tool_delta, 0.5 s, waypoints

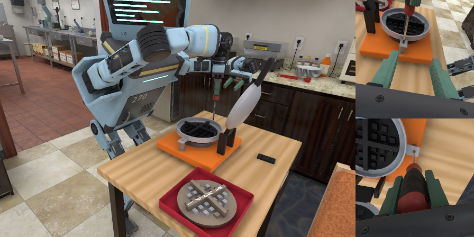R 188 288 920, 4 100 0, 21 -1 98, 32. L 284 309 1066, -62 38 -68, -74 0 68, 49. Base. Camera 520, 2 42 91, 100 -5 0

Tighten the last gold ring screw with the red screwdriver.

R501499501505500628468 L499500500 B500500500
